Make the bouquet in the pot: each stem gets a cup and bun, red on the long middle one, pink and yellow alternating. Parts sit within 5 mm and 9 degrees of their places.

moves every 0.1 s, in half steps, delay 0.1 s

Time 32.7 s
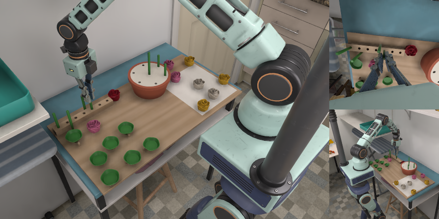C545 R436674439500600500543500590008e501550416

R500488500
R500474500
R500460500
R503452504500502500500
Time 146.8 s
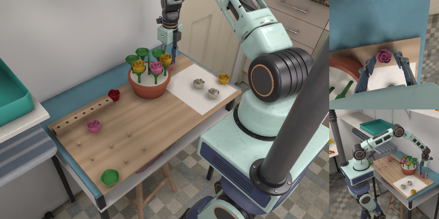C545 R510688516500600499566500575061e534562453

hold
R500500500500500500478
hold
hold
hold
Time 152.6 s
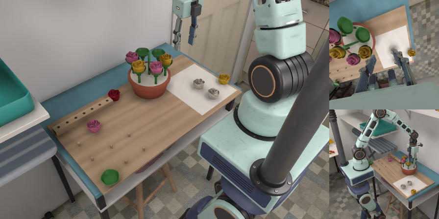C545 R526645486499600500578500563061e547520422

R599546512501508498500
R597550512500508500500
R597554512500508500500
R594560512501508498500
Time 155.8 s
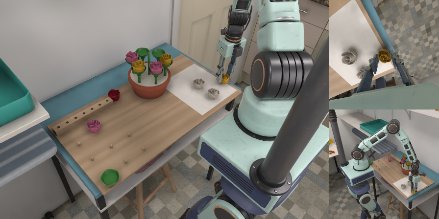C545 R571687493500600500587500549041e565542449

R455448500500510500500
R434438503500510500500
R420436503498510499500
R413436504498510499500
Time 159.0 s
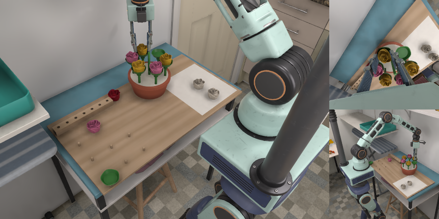C545 R481654493500600500599500516041e518539427

hold
R500500500
hold
hold
R500488500
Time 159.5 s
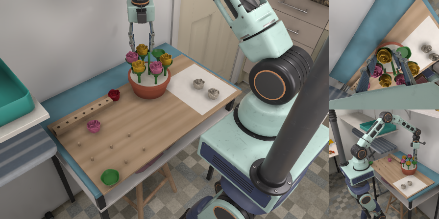C545 R482655493500600500599500516056e518540428

R498472499
R498456499
R496446494500496500500
R486446473500488500500
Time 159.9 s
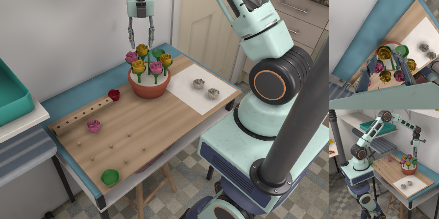C545 R481648493500600500599500516056e519537426

R474454449500482500505
R460470427501478498500
R453488415499478497500
R448502410498480499500
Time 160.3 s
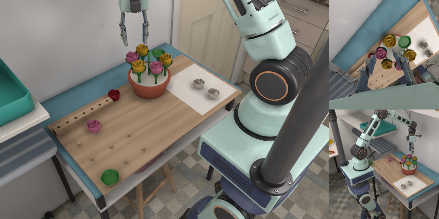C545 R475639480500600501595500530061e521530418

R448512410500480500500
R453518410500480500500
R453524410498482499500
R452528412497482501500
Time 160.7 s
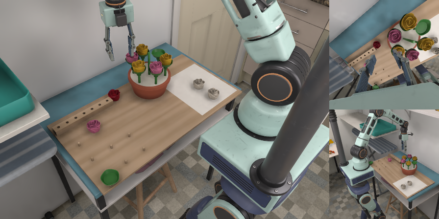C545 R464642460500600501590499544061e518527409

R453534415499482502500
R454538415500484500500
R454544415500484500500
R454552420500482500500
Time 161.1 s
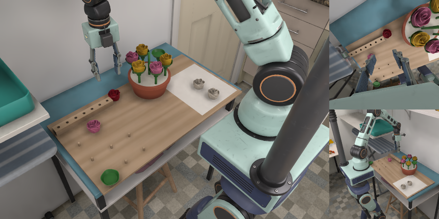C545 R454650441500600501583499555061e513528403

R459558424500482500500
R462566428499482502500
R465572439499482502500
R474578452500484500500
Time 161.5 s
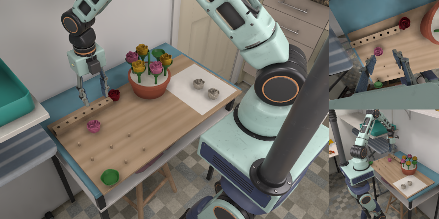C545 R445663425500600500575500566061e505534398

R481576466500488500500
R489556481499492502500
R496534494499494502500
R500516500
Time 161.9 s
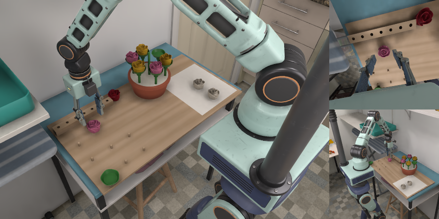C545 R441678418500600500569499572061e497543397

hold
hold
hold
R499510502
R499522502
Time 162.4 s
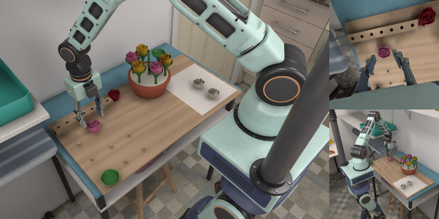C545 R441679419500600500569500573061e496544397

R499532502
R499538502
R500534500
R500526500
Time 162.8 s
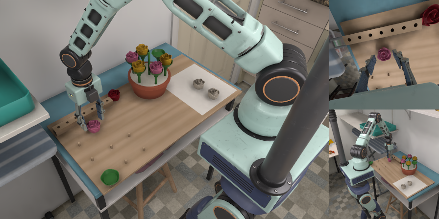C545 R441685419500600500569500572061e494549398

R500512500
R500504500
hold
R500500500500500500478
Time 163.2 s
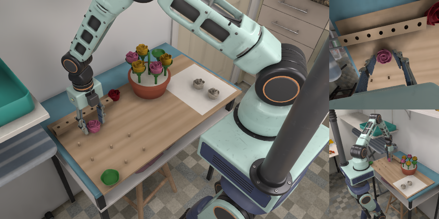C545 R441689419500600500569500572061e492551399

hold
hold
hold
hold
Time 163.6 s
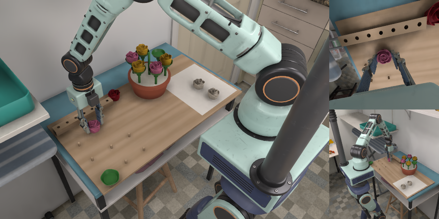C545 R441689419500600500569500572046e492551399

hold
R500498500
R500486500
R500470500
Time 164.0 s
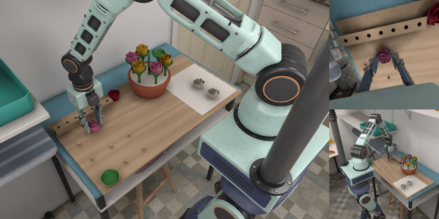C545 R441688419500600500569500572041e493551399

R505442504
R510418512
R517406524
R526404537
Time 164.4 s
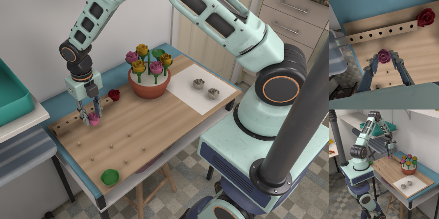C545 R442677420500600500569500573040e498543398

R536414549498498499500
R543420559
R548430566
R554436571
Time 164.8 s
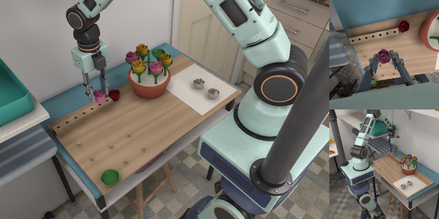C545 R449657430499600500568500573040e509531401

R558444573
R558448577
R559456580501498498500
R561464581
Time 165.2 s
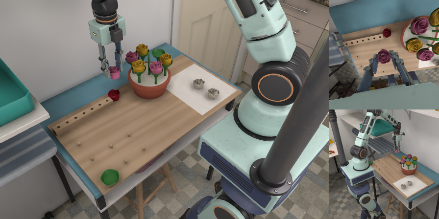C545 R462644446499600500568500573040e520524405

R562468583
R563472584
R565478585500498500500
R565484585
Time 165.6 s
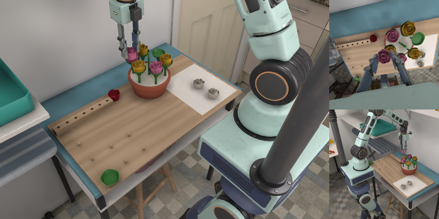C545 R475637464500600500567500574040e528522411

R567492586
R563500584
R560516578
R552528567500498500500
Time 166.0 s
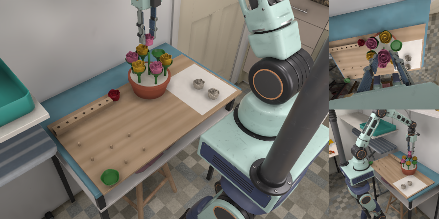C545 R488635481500600500567500575040e533524419

R533532543
R515528520
R503516504e488508501
R500506500501500498500e489504495
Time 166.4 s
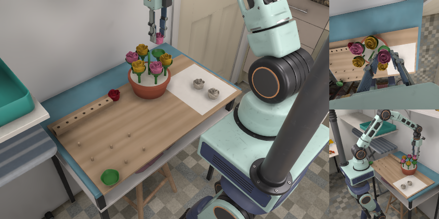C545 R497641493499600499566501575040e534528427

hold
hold
R502508496
R501520494
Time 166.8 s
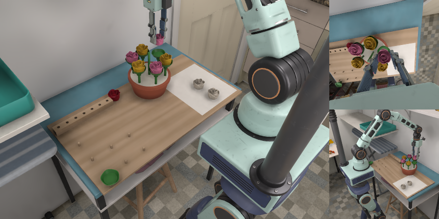C545 R497642493500600500566500575040e533529426

R502534492
R502542492
R503540495
R501534498
